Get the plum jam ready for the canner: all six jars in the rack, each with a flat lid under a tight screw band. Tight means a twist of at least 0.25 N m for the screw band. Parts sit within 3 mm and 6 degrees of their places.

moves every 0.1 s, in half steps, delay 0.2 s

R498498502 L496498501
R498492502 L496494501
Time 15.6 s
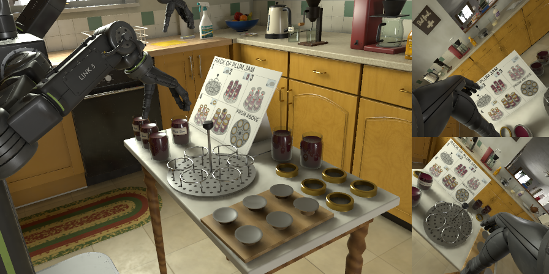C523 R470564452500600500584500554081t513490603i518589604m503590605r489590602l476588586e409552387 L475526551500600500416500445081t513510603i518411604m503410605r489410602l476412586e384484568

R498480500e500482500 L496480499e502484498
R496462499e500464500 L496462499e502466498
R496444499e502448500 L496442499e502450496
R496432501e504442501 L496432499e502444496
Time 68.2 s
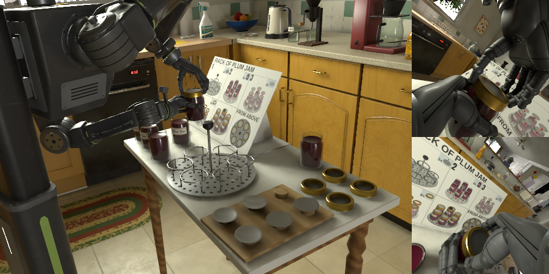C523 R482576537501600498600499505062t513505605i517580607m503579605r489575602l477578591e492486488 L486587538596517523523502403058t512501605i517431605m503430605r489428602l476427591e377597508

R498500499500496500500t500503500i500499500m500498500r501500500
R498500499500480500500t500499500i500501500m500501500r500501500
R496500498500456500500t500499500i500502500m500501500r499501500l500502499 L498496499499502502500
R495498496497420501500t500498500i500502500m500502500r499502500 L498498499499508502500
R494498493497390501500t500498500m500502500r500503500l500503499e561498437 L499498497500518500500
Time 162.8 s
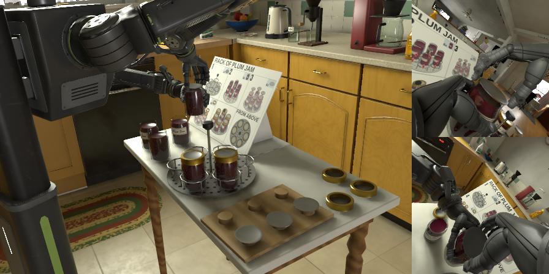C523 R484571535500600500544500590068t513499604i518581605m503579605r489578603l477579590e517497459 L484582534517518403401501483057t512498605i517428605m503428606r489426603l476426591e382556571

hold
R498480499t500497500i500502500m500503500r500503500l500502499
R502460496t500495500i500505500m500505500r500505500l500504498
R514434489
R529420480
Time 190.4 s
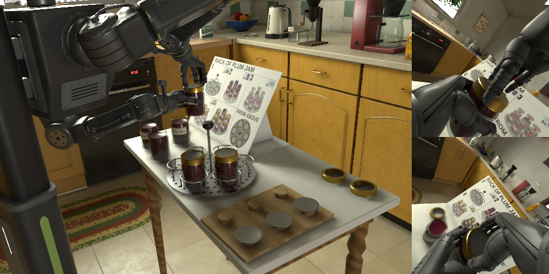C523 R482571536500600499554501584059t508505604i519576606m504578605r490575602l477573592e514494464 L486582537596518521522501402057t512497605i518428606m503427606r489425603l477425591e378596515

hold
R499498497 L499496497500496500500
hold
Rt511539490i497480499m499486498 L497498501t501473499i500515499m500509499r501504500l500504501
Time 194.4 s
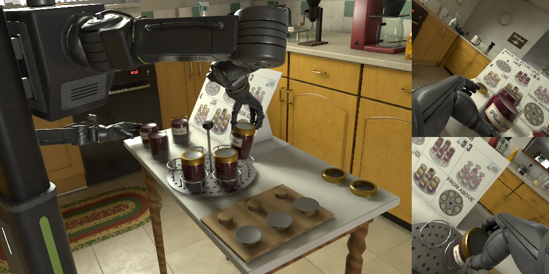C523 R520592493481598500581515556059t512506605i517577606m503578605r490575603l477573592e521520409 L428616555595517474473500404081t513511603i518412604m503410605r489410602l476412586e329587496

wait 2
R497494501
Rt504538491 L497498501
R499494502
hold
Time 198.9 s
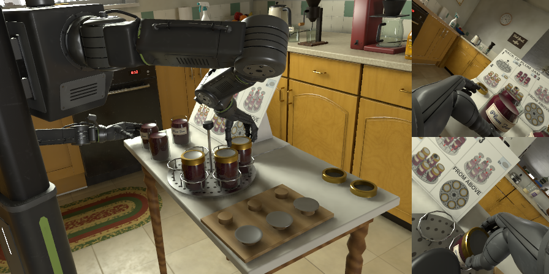C523 R516604493499600499583501556059t512506604i518577606m503578605r490574603l477573592e523525417 L427616555595517474474500404081t513511603i518412604m503410605r489410602l476412586e329587496

R498498499500500500500t501527496i499485500m501490499r501496500l500501500 L520498489
R496496498t500508500i499496500m500497500r500499500 L544498480500502500500
Rt500499500i500501500m500501500r500501500 L565498472e519514526
R496492498t500499500i500501500m500501500r500502500l500501500 L571498472
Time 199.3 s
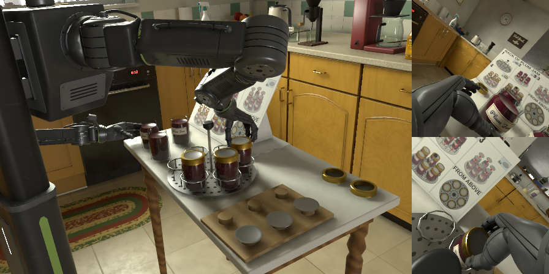C523 R516604493499600499583501555059t512506604i518577606m503578605r490574603l477573592e523525418 L428617555595517474474500404081t513511603i518412604m503410605r489410602l476412586e329587496

R498470499t500499500i500502500m500502500r500502500l500502499 L562498477
R499450497t500499500i500502500m500503500r500503500l500503499 L547498482500502500500
R502446490t500494499i500506500m500506500r500506500l500506498 L529498489
R512458477500496500500t500489499i500507499m500509500r500509500l500507497
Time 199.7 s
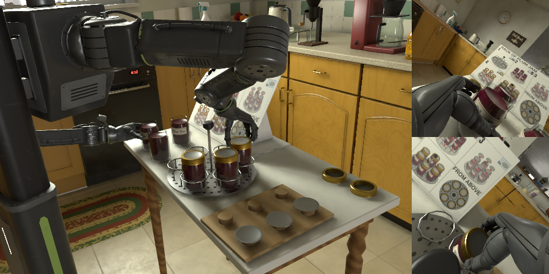C523 R516603493499600499583501555064t512503604i518579606m503580605r490576603l477574592e523525417 L438616551595517473473500404081t513511603i518412604m503410605r489410602l476412586e332589500

R529474449500490500500t500492500i500506499m500506500l499507497
R549488419500484500500i500502500m501501500r500502499
R567500387501476498500t500501501m501497500
R578510368501468498500i500497501m500496500 Lt500499500
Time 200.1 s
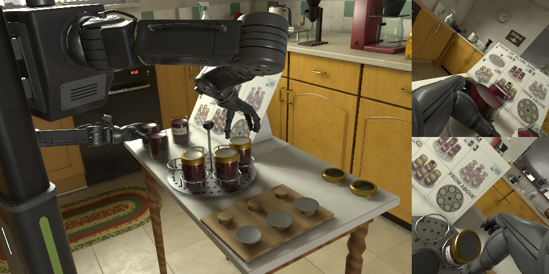C523 R518596490499600499582502557081t512494604i518586605m503589605r490585603l478579590e521523410 L442616550595517472472500404081t513511603i518412604m503410605r489410602l476412586e334590501

R585518356501462498500i500497500m500496500
R587524352503458499500i500498500m500498500l500502499
R587528353503456499500
R587532353503456497500i500502499
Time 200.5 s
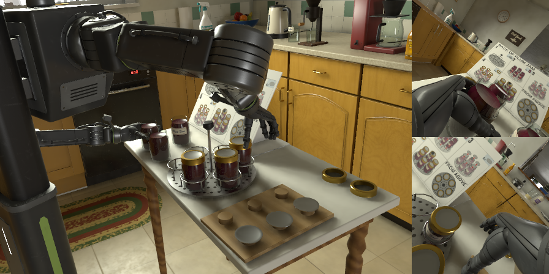C523 R529597472499600498573502569077t512494605i518584606m503585605r490584602l477582589e508525387 L442616550595517472472500404081t513510603i518412604m503410605r489410602l476412586e334590502

R587540357502460495500
R586548365502468495500e481496487
R570554395502476495500
R549556430502484495500
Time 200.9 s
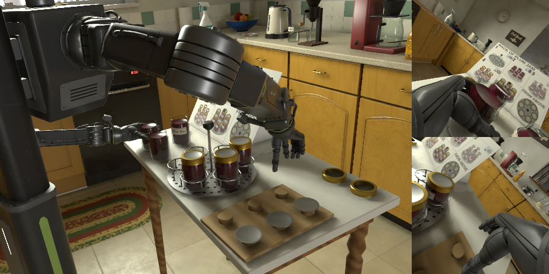C523 R542603450497600499554502584075t512495605i517580607m504584605r490584602l477583589e497523375 L442616550595517472472500404081t513510603i518412604m503410605r489410602l476412586e334590502

R525542463
R510524483
hold
hold
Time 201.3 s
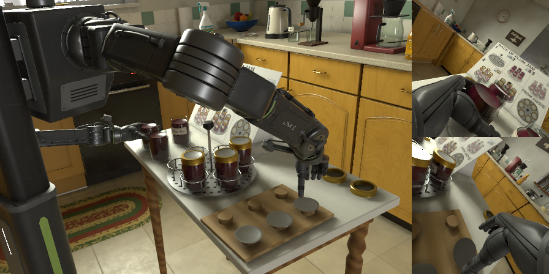C523 R552611436499600501545500589075t512495605i517580607m503584605r490584602l477583589e497525376 L442616550595517472472500404081t513510603i518412604m503410605r489410602l476412586e334590502

R498500499
hold
hold
hold
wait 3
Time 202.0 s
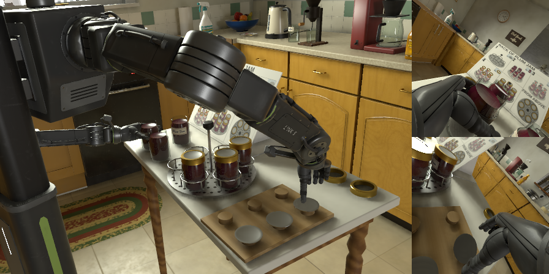C523 R552612435500600500544500590075t512495605i517580607m503584605r490584602l477583589e497525376 L442616550595517472472500404081t513510603i518412604m503410605r489410602l476412586e334590502

R497502501 Lt500499501i500501500m500501500
R498518504 Lt500490502i500505501m500505500r501505500l500503502
R498538504 Li500505501
R498554504e535506531 Lt500494501i500498500m500505500r500504500l500504502
R499558502 Lt499501500m500505500r500504500l500504502
R499552502498500499500 Lm500505500r500505500
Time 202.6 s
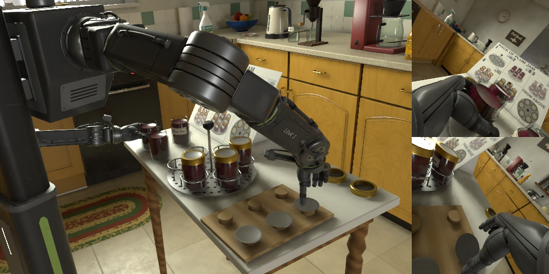C523 R552616436500600500544500590075t512495605i517581607m503584605r490584602l477583589e498526377 L442616550595517472472500404076t513504604i518416606m503415605r490415602l476415587e334590502

R500540500 Lm500505500
R499526497 Lm500505500r500504500l500501501
Lm500505500r500505500l500502501
R498504499 Lm500505500l500503501
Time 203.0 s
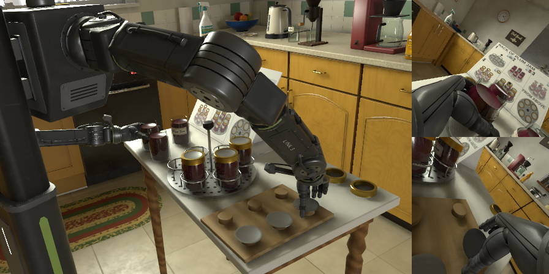C523 R552624436500600500544500590075t512495605i517581607m503584605r490584602l477583589e503527382 L442616550595517472472500404077t512507604i518414605m503421605r490420602l477418589e334590502

Lm500505500r500505500l500504502
Ri500503499 Lm500505500r500505500l500505502
Lm501500500r500501500l500501500
Lt500480502i500508502m500504499
Lt501461500i499517503m500508499r500501500
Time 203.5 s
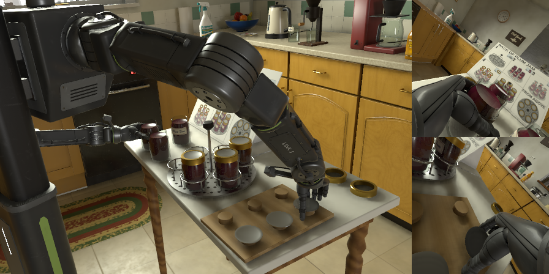C523 R552625436500600500544500590075t512495605i517581607m503584605r490584602l477583589e504528383 L442616550595517472472500404074t513507604i518414605m503427605r490426602l477423591e334590502

Lt503449493i499524502m500513497r500505500l500502501
Lt502453493m500514497r500507500l500503501
R498500499 Lr500506500
Lt502457494r500504500
Lr500503500l500501500
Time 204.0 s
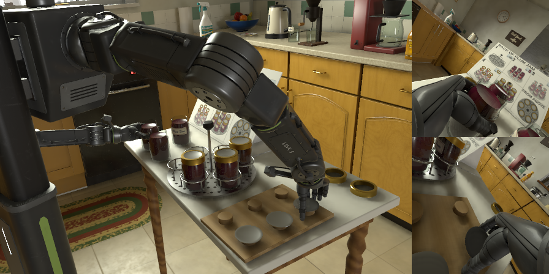C523 R552625436500600500544500590075t512495605i517580607m503584605r490584602l477583589e504528383 L442616550595517472472500404062t513498605i517419607m503428605r490426602l477424591e334590502

Ri500504498
Ri500504498 Lr500504500
Ri501505497
Ri501505497m500499500
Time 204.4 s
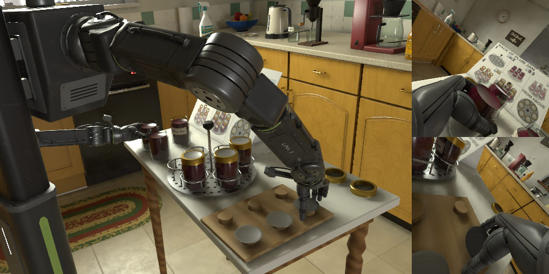C523 R552625436500600500544500590075t512495605i517581607m504584605r490584602l477583589e504528383 L442616550595517472472500404062t513498605i517419607m503428605r489426602l477425591e334590501

Ri500502498
Rt500504500i500498500m500495500r500494500l500495502
Rt500510500i500491501m500489500r500488500l500490503
Rt500510500i500486501m500488500r500488500l500489502 Lt501457494i500521502r501505500
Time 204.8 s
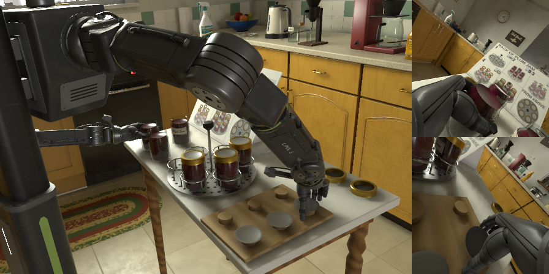C523 R552625436500600500544500590077t512495605i518585604m504584605r490584602l477582589e504528383 L442616550595517472472500404062t513498605i517419607m503428605r489426602l477425591e334590501

Rt500509499i500486500m500488500r500494500l499495500
Rt500508499i500495500m500495500r500495500
Rt500499500m499500500r500495500l500499500
Rt501500500i500499500m500502500r500495500l500497500
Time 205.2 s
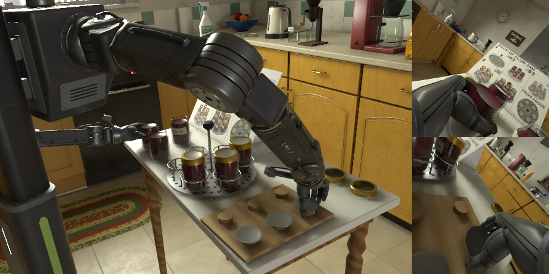C523 R552625436500600500544500590052t512506605i518571605m504570605r490572602l477570592e504528383 L442616550595517472472500404062t513498605i517419607m503428605r490426602l477424591e334590501

Ri500497500
Rt500504500i500496500m500499500r500496500l500496500
Rm500498500
hold
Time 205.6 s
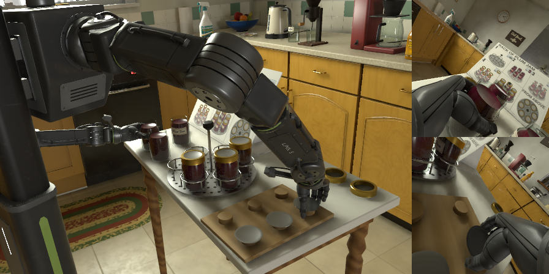C523 R552625436500600500544500590052t513506604i518571605m503571605r490567602l477567592e504528383 L442616550595517472472500404062t513498605i517419607m503428605r490426602l477424591e334590502

hold
R497484501 L500478500
R497468503 L502452501
R495456507 L512412499501506498500
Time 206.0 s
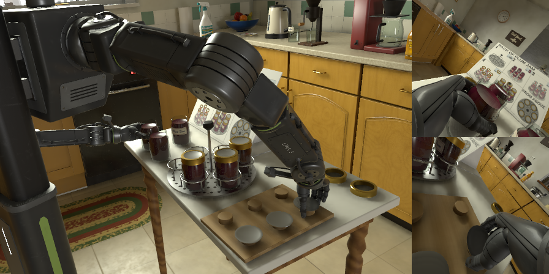C523 R552625436500600500544500590051t512507604i518570605m503570605r490564602l477565592e504528383 L442616550595517472472500404062t513498605i517420607m503428605r490426602l477424591e334590502

R490446513 L523382493501518498500e453442661
R478434530 L549370482501542498500
R464424552 L570376474500566500500
R450418574 L585402470499584502500i500519502m501513498r500506500l499501501
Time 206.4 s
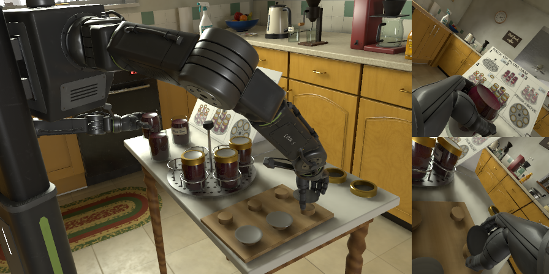C523 R552619437500600500544500590050t512507604i518570605m503569605r490564602l477565592e502526380 L445603549593516468468501405062t511498605i517420607m503428605r490426602l477424591e328586514

R441418590 L591426472501590503500
R431418603 L602450473501596503500e658386687
R420418618502500501500 L624466467503604503500e709400647
R413418628502500501500 L637480462504606502500t504457494l501505501e740422599
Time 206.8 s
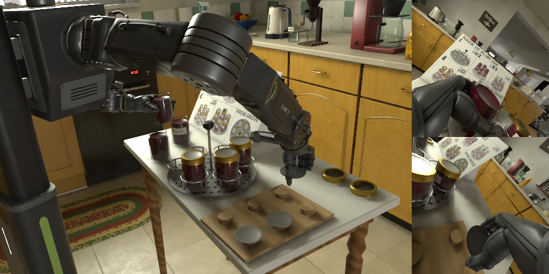C523 R545607448500600499544501590050t512507604i518570605m503569605r490564602l477565592e500520378 L459588542572515433432500427061t511498605i517420607m503428605r490426602l476423591e336572551

R409420637 L635492461505592502500e739446548
R406422638 L611498466507570503500l500502500e696466512
R404424639 L570498474e626480497
R399426639 L533496484
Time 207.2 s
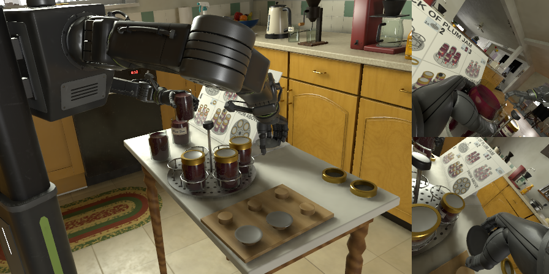C523 R531595468500600499544501590050t512507604i518570605m503569605r490564602l477565592e502520380 L478586536529515405404500471061t512498605i517420607m503428605r490426603l477425591e367561569

R398426641
R398428643
R399430644
R400432642e569502675
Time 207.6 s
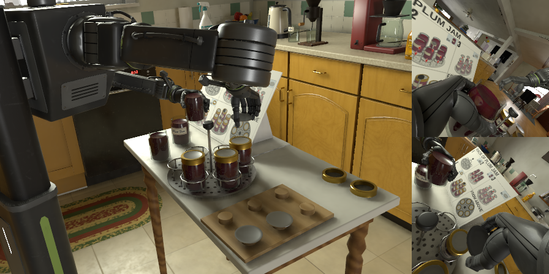C523 R517584489500600499544501590050t512507604i518570605m503569605r490564602l477565592e512523392 L484586534517517403401500483061t512498605i517420607m503428605r490426603l476424591e383559569

R398434641502498501500e553490692
R396432642e537474700
R396432642e515440703 Le502498501
R402436634e495414690
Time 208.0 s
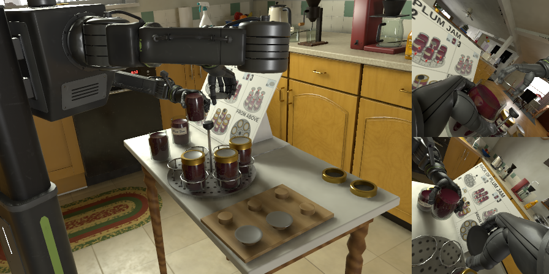C523 R502574511499600500544501590050t512507604i518570605m503569605r490564602l477565592e523525418 L484587534517517403401500483061t512498605i517420607m503428605r490426603l476424591e383559569

R414446615e476400664
R433458587e472412619
R458472551e477444571
Re487472534
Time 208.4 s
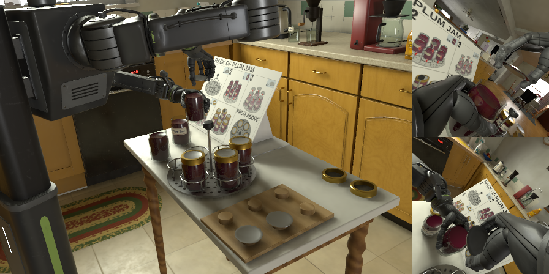C523 R487565531499600500544501590050t512507604i518570605m503569605r490564602l477565592e524514447 L484587534517517403401500483061t512498605i517420607m503428605r490426603l476424591e383558569

hold
Rt501503500i499497500 Lt505457494i500517502l500501501
hold
hold
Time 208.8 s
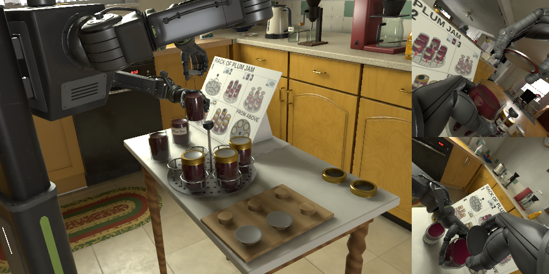C523 R483562536500600500544500590050t512507604i518570605m503569605r490564602l477565592e521507456 L484586534517517403401500483061t512498605i517420607m503428605r490426603l476424591e383558569

R497518497 L498496499497500501500
R496536494 Lt503457494m500513498r500505500l501504501
R496550494 L499498497495500502500
R497552497 L497498497l501502500
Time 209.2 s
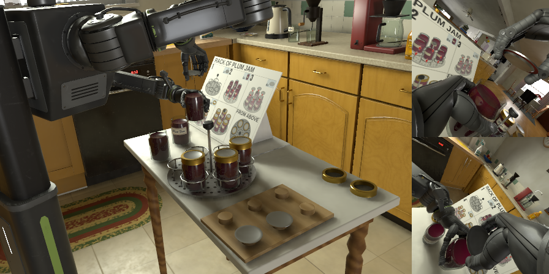C523 R483563536500600500544500590050t513507604i517570605m503569605r490564602l477565592e521507456 L484586534517517403401500483062t513498605i517420607m503428605r490426603l476424591e383558569

R497544497 Ll501500500
R497536497 L496498498498500499500
R497522497
Lt503457494l500502501
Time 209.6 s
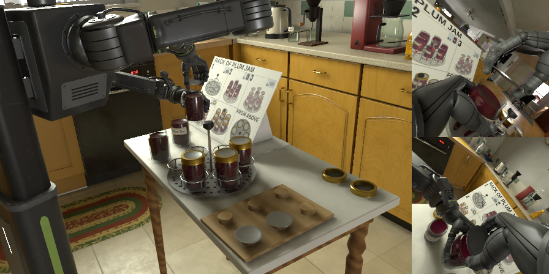C523 R483571536499600500544500590050t513507604i517570605m503569605r490564602l477565592e521512457 L484586533517515403401499483061t513498605i517420607m503428606r489426603l477424591e383559569

L499496497l500505501
R498500499
Ll500501500
hold
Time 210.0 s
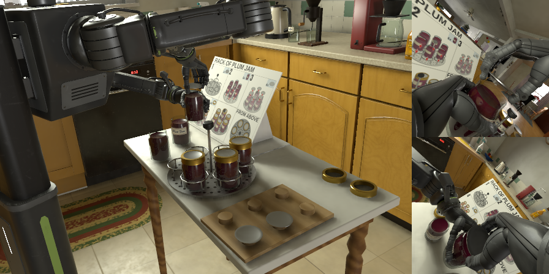C523 R483573536500600500544500590050t513507604i517570605m503569605r490564602l477565592e522513457 L484586533517514402401499483061t513498605i517420607m503428606r489426603l477425592e383559569

L498498499
Rt499502500i501497500
Rt500501500i500499500
R499498497499500497500t501500500i499500500
Rt500499500i499501500m500501500r500501500l500501500
